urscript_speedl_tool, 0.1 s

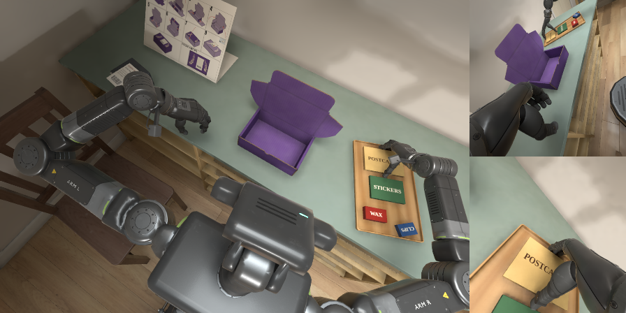R 621 778 340, 0 100 0, 18 0 98, 96, tips 15 -14 122, 21 108 123, 4 108 124, -13 110 120, -28 106 101. L -100 638 372, 0 100 0, -97 0 -22, 39, tips 15 -20 124, 21 -74 126, 4 -73 125, -12 -74 121, -27 -77 109. Base. Camera 1602, 5 91 40, 100 -5 0

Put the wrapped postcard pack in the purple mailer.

speedl(in_tool([0.001, -0.003, -0.008, 0.00, 0.00, 0.00]), a=5) # right
rq_move(0) # right
set_thumb([0.000, 0.000, 0.000]) # right
set_index([0.000, 0.000, 0.000]) # right
set_middle([0.000, 0.000, 0.000]) # right
set_ring([0.000, 0.000, 0.000]) # right
set_little([0.000, 0.000, 0.000]) # right
speedl(in_tool([0.000, 0.000, 0.000, 0.00, 0.00, 0.00]), a=5) # left
rq_move(152) # left
set_thumb([0.000, 0.000, 0.000]) # left
set_index([0.000, 0.000, 0.000]) # left
set_middle([0.000, 0.000, 0.000]) # left
set_ring([0.000, 0.000, 0.000]) # left
set_little([0.000, 0.000, 0.000]) # left
set_base([0.000, 0.000, 0.00])
